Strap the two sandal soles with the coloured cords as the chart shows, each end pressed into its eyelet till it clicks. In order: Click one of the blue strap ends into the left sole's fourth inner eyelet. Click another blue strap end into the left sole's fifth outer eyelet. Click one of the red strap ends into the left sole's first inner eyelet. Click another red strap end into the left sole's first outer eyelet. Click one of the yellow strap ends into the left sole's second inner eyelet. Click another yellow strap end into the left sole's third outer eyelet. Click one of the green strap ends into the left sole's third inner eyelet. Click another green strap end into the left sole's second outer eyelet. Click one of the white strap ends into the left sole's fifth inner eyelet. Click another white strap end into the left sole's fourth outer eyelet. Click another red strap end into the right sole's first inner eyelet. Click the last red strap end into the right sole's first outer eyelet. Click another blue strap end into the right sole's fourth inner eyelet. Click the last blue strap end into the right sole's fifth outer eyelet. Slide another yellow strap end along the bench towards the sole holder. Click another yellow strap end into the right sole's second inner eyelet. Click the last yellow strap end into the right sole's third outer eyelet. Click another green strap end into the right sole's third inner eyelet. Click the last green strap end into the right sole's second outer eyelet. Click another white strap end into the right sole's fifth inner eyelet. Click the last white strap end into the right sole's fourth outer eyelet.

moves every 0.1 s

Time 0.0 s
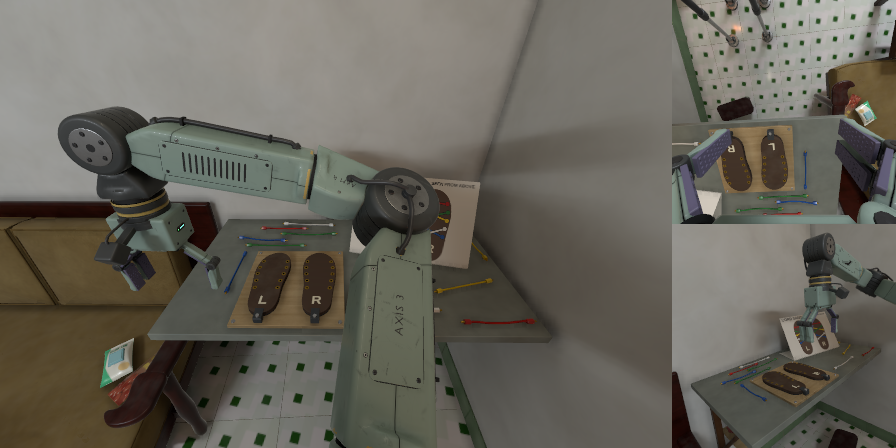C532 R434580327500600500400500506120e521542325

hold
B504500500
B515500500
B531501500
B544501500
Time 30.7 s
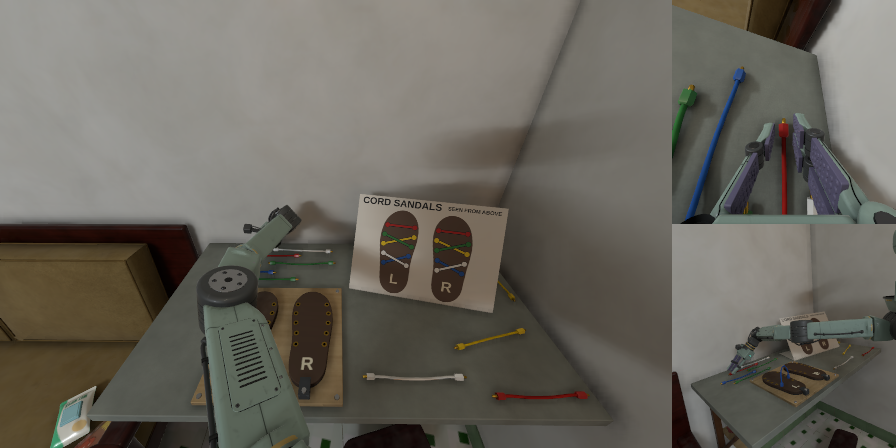C532 R423643427436572525499466594023e456584322

R495506502
R496503501
R499502501
hold
hold
R500501500500500500477
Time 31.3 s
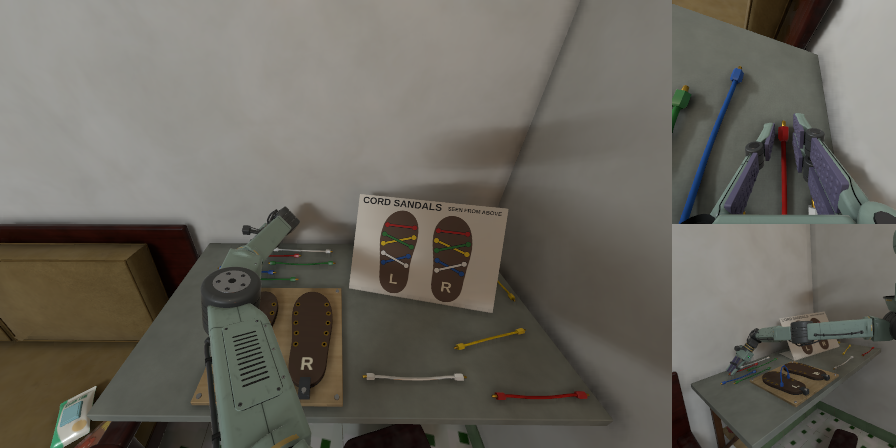C532 R422644427436572526500466594023e457586323

hold
hold
hold
R500500500
hold
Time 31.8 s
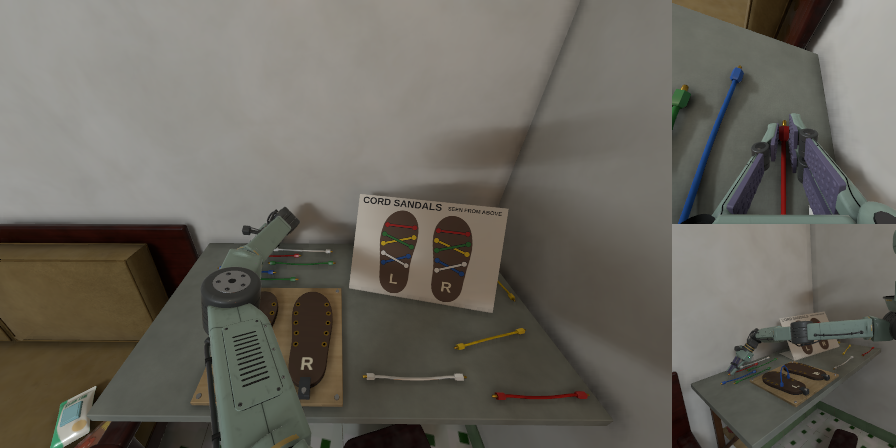C532 R422645427436572526500466594012e457586323

hold
hold
hold
hold
R500498500
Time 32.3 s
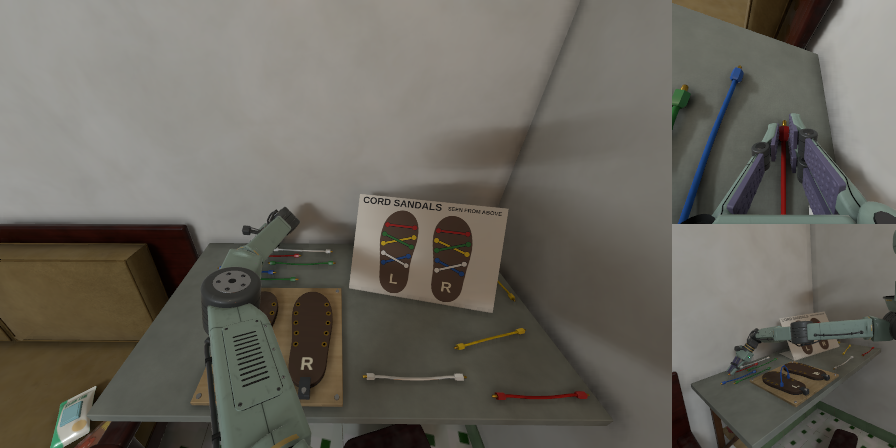C532 R422645427436572526500466594012e457586323

R501494500
R504487499
R508481499499502500500
R513474498493508502500
R517467497486514504500
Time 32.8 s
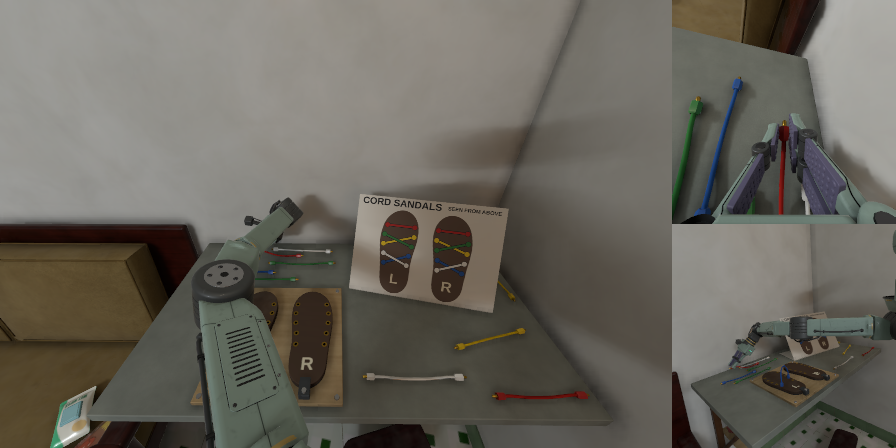C532 R427634427436572526509473596012e455580322

R521460497482518504500
R525454496480520505500
R528450495479522505500
R531450495478522505500
R534454495478523504500
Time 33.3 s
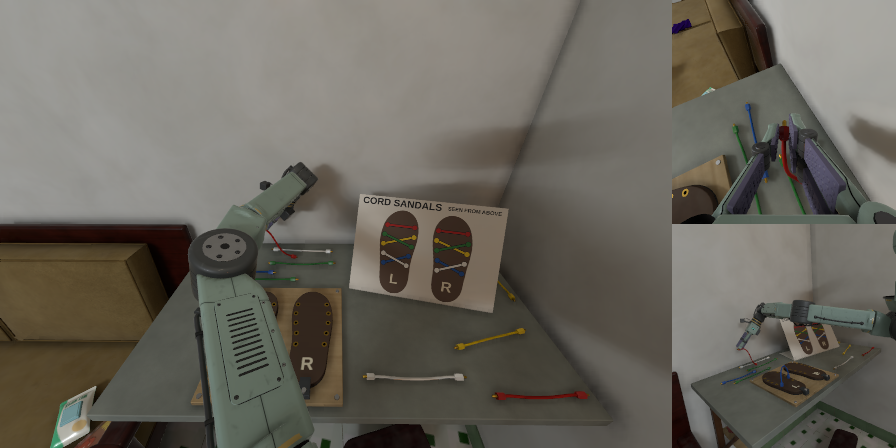C532 R441609424439576522547511588012e459565322

R538459494479523504500
R541466493480523504500
R543474492480523504500
R540482491480524504500
R534488489480524504500
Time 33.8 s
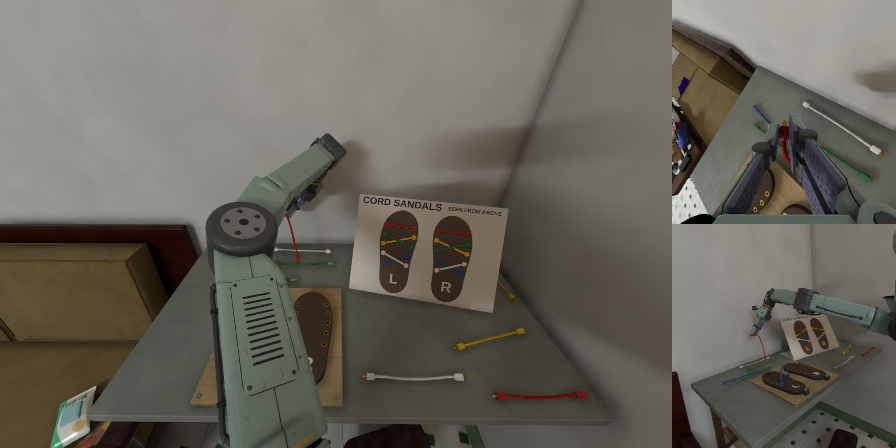C532 R463594420443580519576543549012e467554324

R523494487480524503500
R509497485480524503500
R491500482481524502500
R476500480481525502500
R460499478481525502500
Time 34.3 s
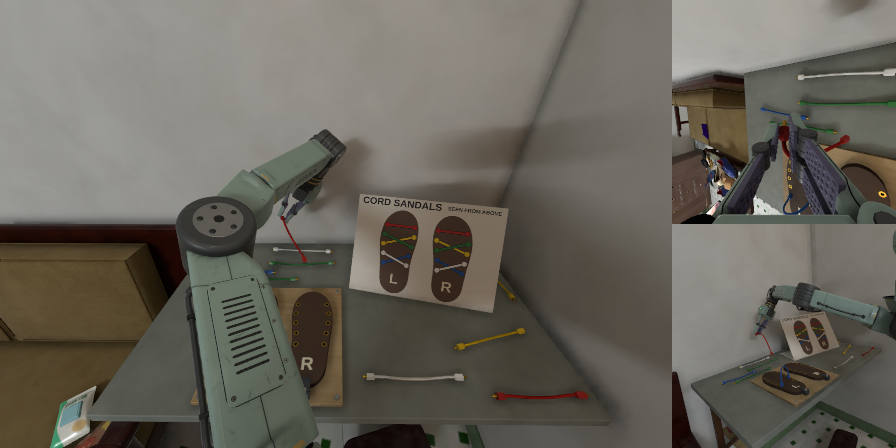C532 R463593412446583516584555498012e461550319

R450500477481525502500
R445501476481526501500
R444500476481526501500
R443499476482526501500
R444499477482526501500
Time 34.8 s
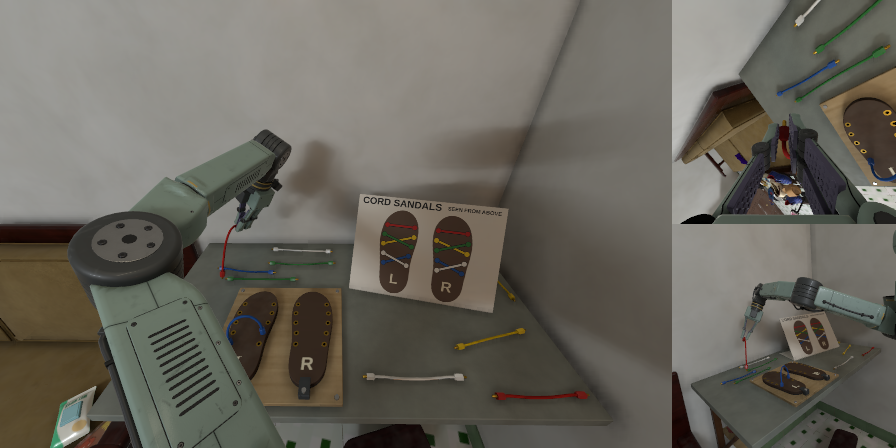C532 R434593399451586511568546443012e444547304

R446501477483526501500
R447503478483526501500
R451508479483527501500
R458514482483527500500
R469521485484527500500
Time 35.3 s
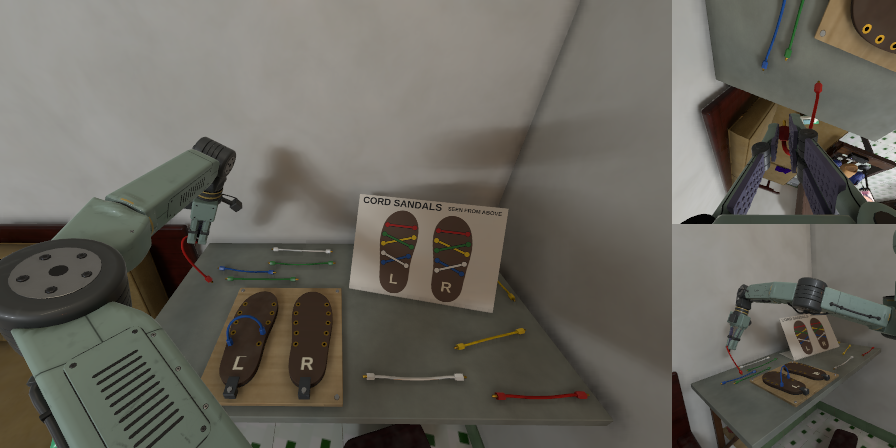C532 R405598386456589506524519405012e434549293

R481525487485527500500
R496527489487524500500
R510528491489519500500
R523527491493511500500
R532524491e495507496
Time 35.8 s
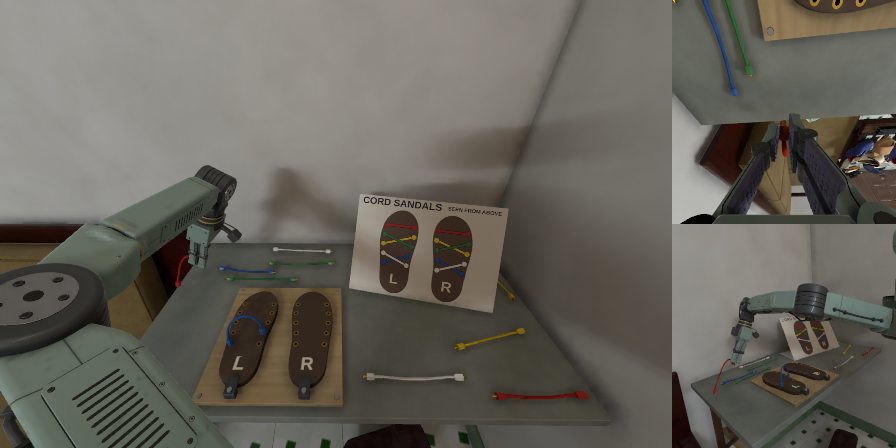C532 R409612381457590504491500400012e429554288

R540518489
R545515488
R546513487
R548514487
R546514488
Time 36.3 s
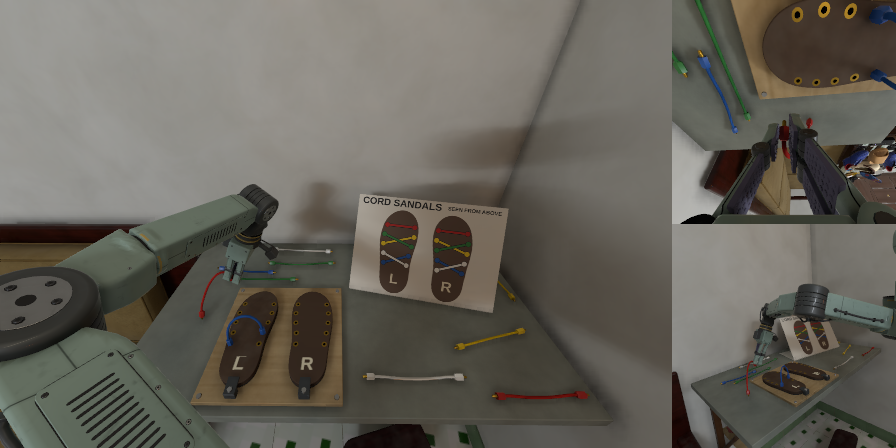C532 R434621374457590504491500400012e429554287

R546515489
R541516490
R535517492
R529516493
R524514495
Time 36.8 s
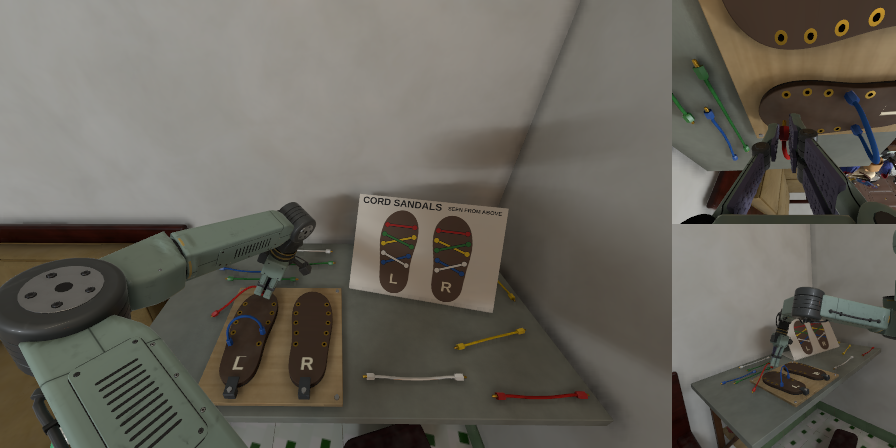C532 R454629370457590504491500400012e431555293

R517512496
R511510497
R505506499
R502504500
R501502500
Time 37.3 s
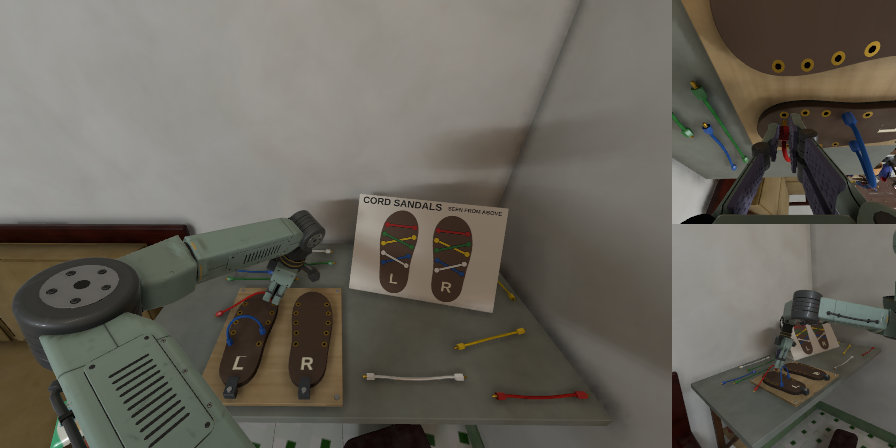C532 R458633369458591504491500400012e432557295

hold
R500500500
hold
hold
R500502500
R500505500501500500500
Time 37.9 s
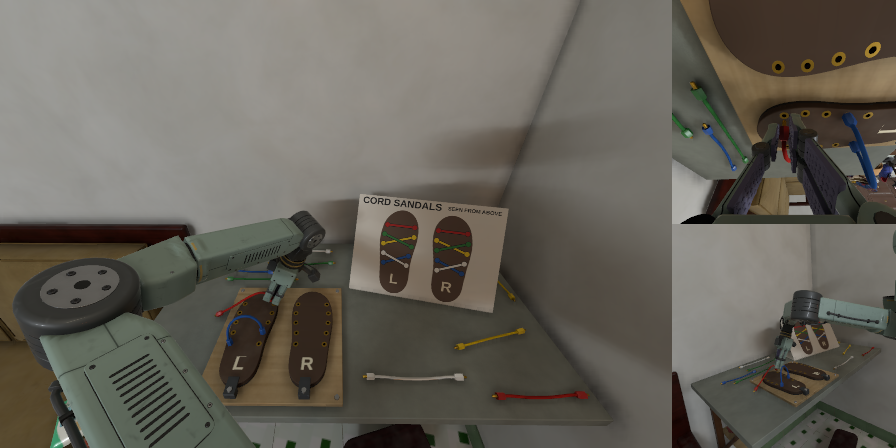C532 R458634369458591504491500400012e432558295

R500505500
R499504500
R500505500
R500505500
R502504500
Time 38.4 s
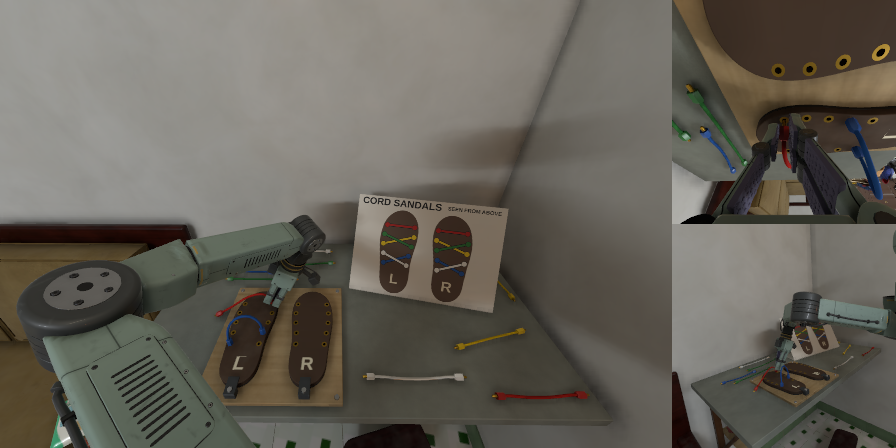C532 R458636369457590505491501400012e432559296

R504504500
R505504499
R507503499
R508503499e499506501
R508503499e500505502
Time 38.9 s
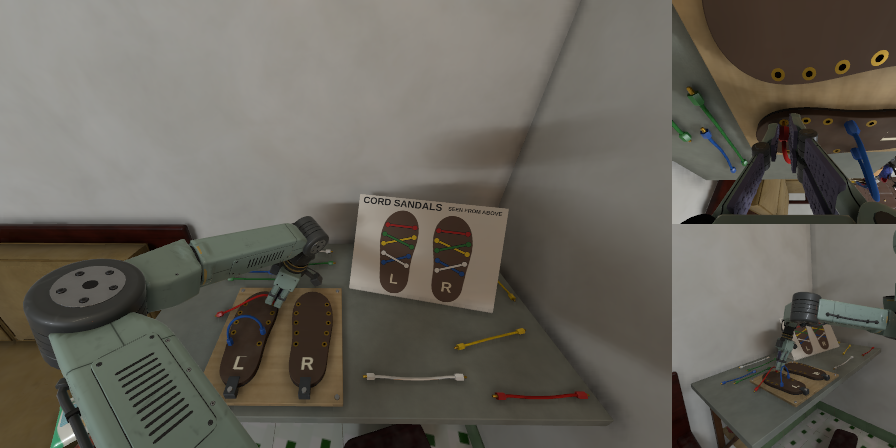C532 R459636369457590505491501400012e432559297

R506504500e500505502
R504505500e500502501
R502505500e499503500
R501506500e498503499
R501507500
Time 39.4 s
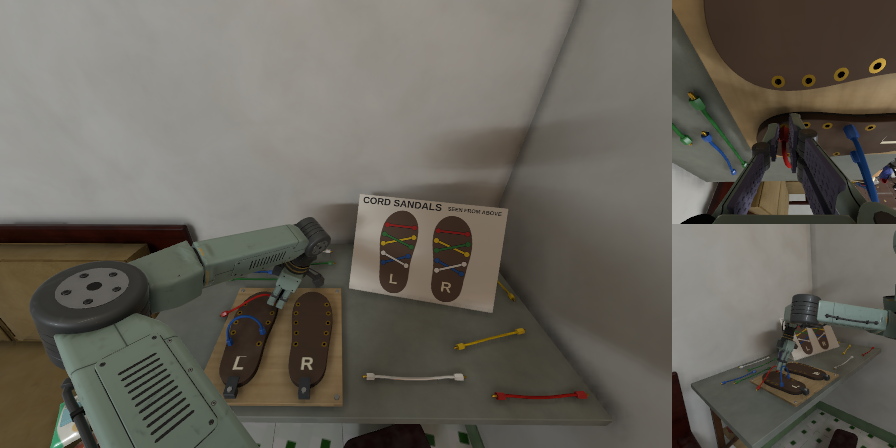C532 R460637369457590505491501400012e433560297

R501508500
R501509500
R501510500
hold
hold
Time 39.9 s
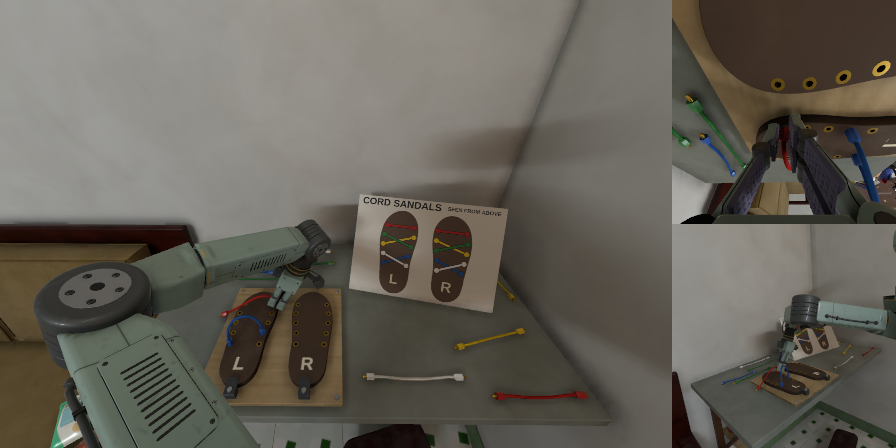C532 R460638369456590505491501400012e433561298

R500504500
R500502500
R500500500
R500498500500500499510
R500498500500500499508
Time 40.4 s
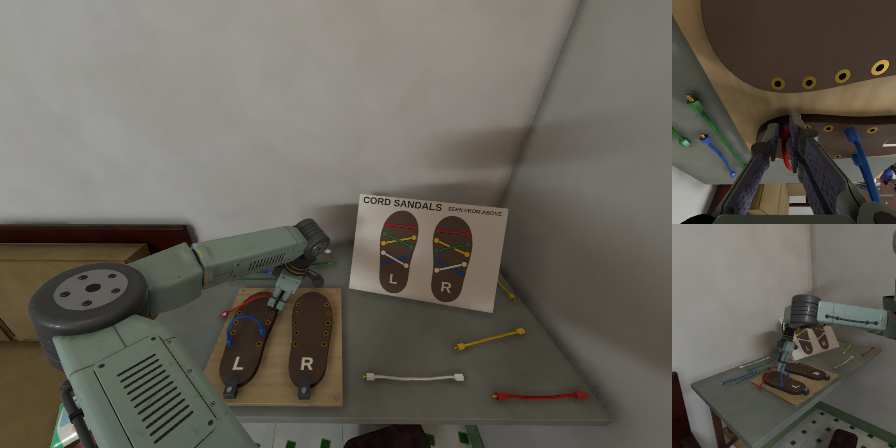C532 R460638369458590505491501400016e432561297

hold
hold
hold
R503497500
R507494500
R512488499
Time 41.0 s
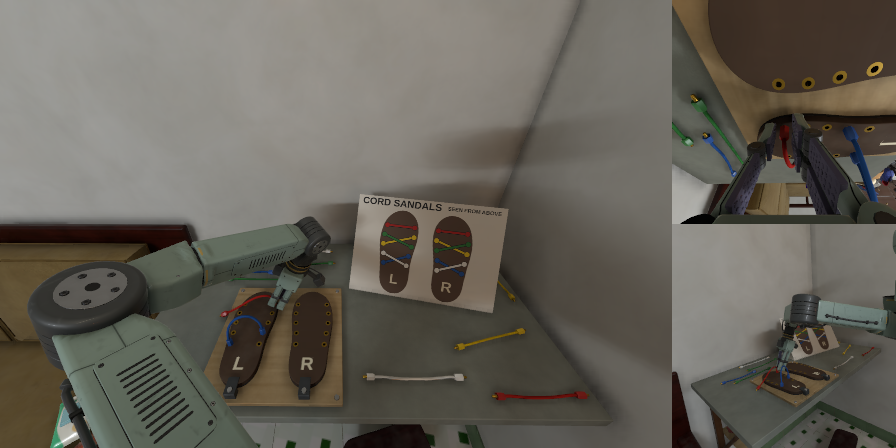C532 R462637369458591505491501400020e433560297

R514484497501499500503
R510483497505490499500
R504486497511481497500
R496489497515475495500
R490492496516471494500
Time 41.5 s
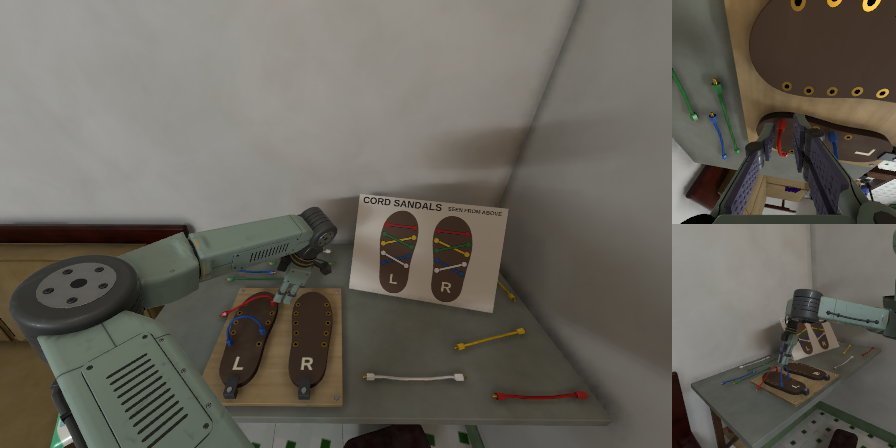C532 R466629367460591507510513401023e432556294

R487494496516470494500
R486496497516470494500
R486497497516469493500
R487499496515470493500
R486500496515470493500e487511481
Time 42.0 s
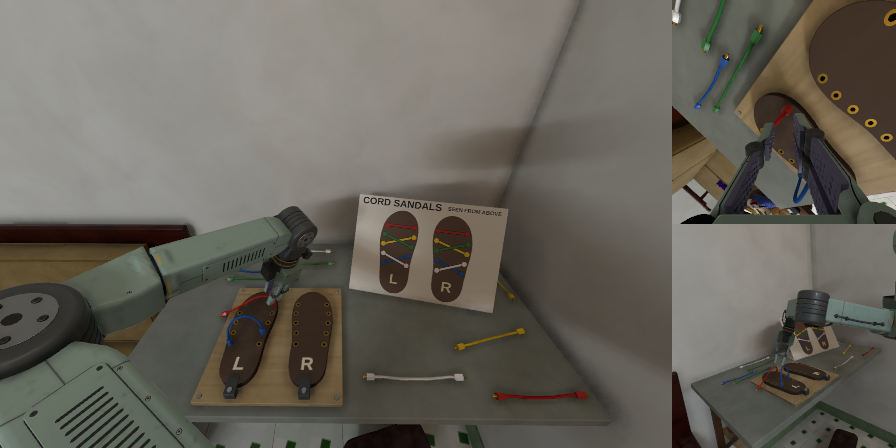C532 R458627365465592514568536436023e426558285

R485500496515470492500
R485500496515469491500
R485499496515469491500
R486499496514469491500
R486500496513470490500
